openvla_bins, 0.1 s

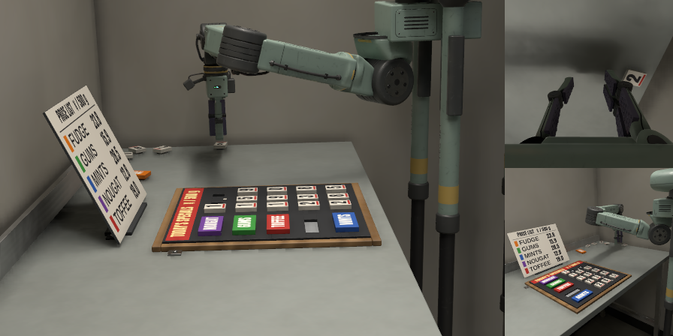R -88 -97 2197, 4 97 22, -10 -22 97, 52. Base. Camera 485, -4 -97 -23

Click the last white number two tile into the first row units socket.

128 127 147 129 139 129 110 128 128 128
